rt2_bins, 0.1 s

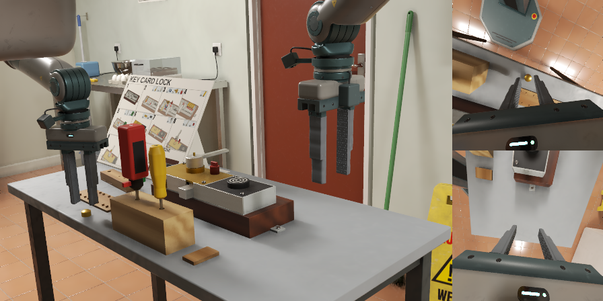R 517 -233 149, 0 1 -100, 100 1 0, 60. L 289 284 43, 0 0 -100, -51 86 0, 36. Base. Camera -210 -780 417, 64 73 -24, 74 -67 -5

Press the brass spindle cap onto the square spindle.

0 128 128 128 128 128 128 136 128 128 128 128 128 128 184 128 128 128
